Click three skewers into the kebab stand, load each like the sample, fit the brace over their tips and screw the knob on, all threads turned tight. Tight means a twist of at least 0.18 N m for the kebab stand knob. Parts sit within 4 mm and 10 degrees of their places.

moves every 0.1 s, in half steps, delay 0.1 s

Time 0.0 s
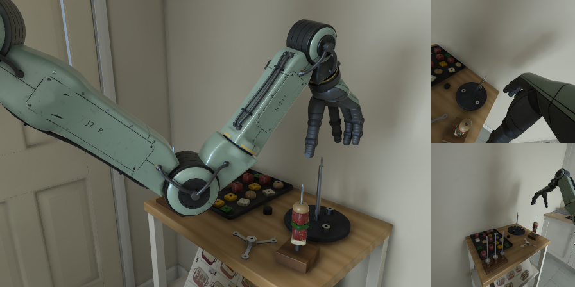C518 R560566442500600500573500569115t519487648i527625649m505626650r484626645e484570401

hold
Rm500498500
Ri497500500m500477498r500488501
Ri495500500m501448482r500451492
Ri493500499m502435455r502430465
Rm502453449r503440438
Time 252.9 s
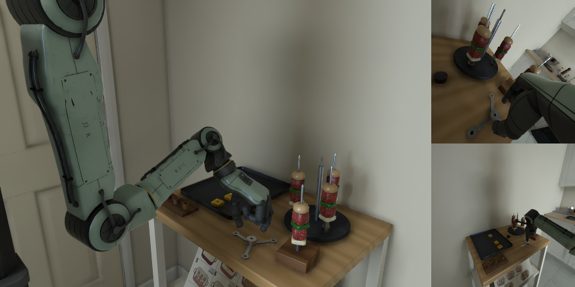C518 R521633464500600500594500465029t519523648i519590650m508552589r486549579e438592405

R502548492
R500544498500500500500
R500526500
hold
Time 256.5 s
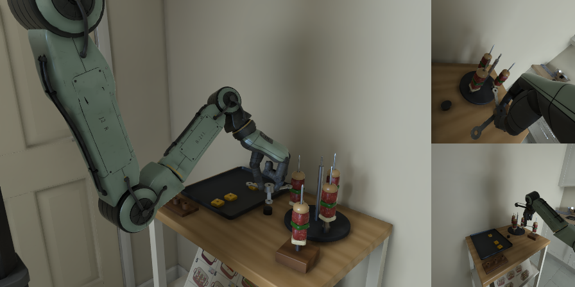C518 R537600473501600503599500484011t519533648i521573650m508554576r486551567e455588421

R564418532500482500500
R570422532500482500500
R576430533500480500500
R585442533500480500500
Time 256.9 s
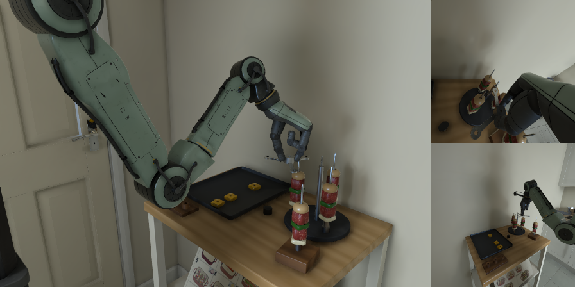C518 R553583481499600503600501499011t519533648i521573650m508554576r486551567e472580432

R593466531499480498500
R594490529497482497500
R569512521497488497500
R538524512499492498500
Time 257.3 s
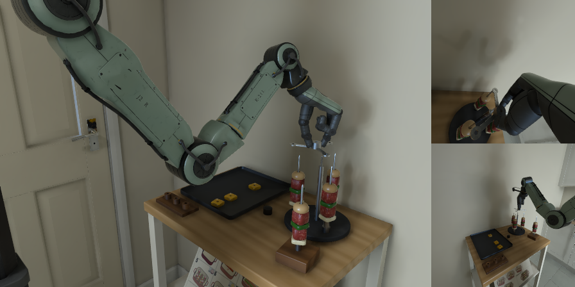C518 R572580487499600500599501511011t519533648i521573650m508554576r486551567e485571438

R516520504
hold
hold
Rt503512497
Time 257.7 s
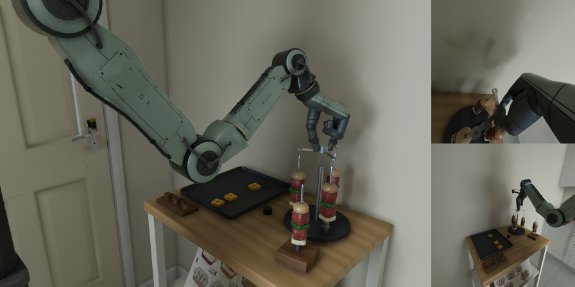C518 R574582487500600500599500513011t519533648i521573650m508554576r486551567e486571437

hold
hold
hold
R498506500500506498500
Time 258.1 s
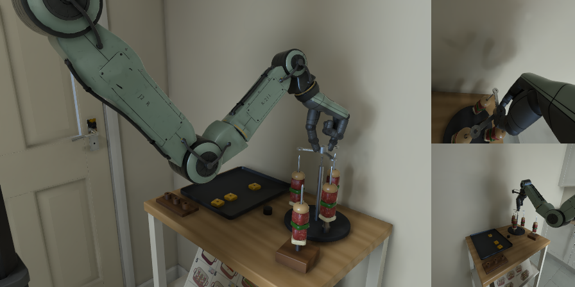C518 R574582487500600500599500513011t520533648i521574650m508554576r486551567e485571437

R498514501501510496500
R498514501
R500508500500502500500
R500506498
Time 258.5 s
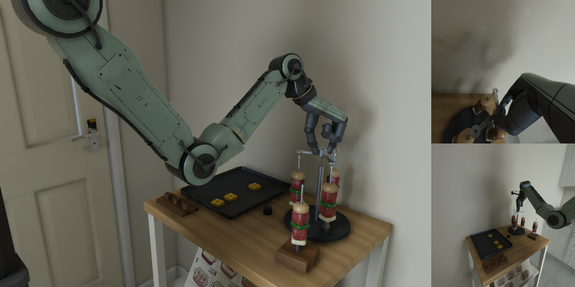C518 R574585487501600500600498508011t520533648i521574650m508554576r486551567e484573437

R500506500
R500508500
R500510500
R498510500
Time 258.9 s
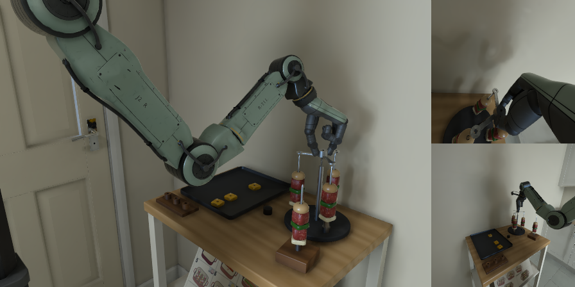C518 R574586487502600501600498508011t520534648i521574650m508554576r486551567e483573437

hold
hold
R500500498
R498492500
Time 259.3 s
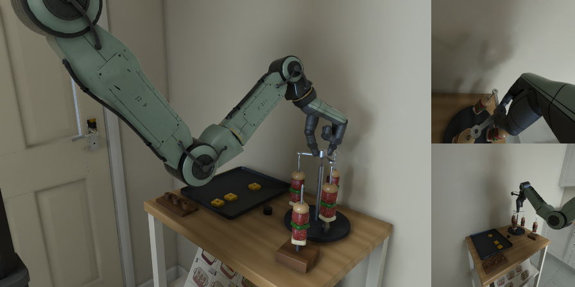C518 R574586487502600500600498508011t521534648i521574650m508554576r486551567e483573437

hold
hold
R500500500
R500504500
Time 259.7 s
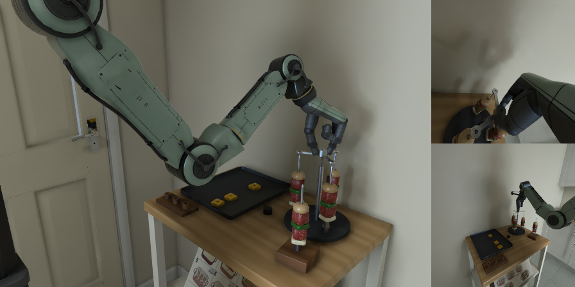C518 R574585488501600500600499508011t521534648i521574650m508554576r486551567e483573437

R500508500t500511498i502487496
R500510500
hold
hold
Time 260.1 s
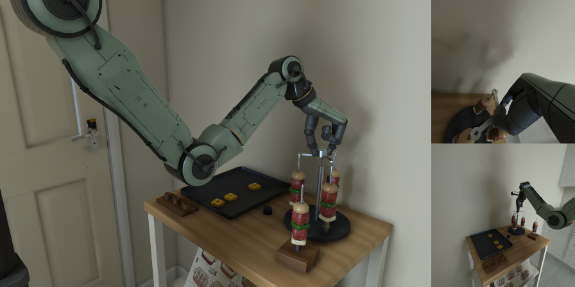C518 R574586488502600501600498508011t520533649i521573650m508554576r486551567e483573437

hold
R500500498
R499492498
R500492498
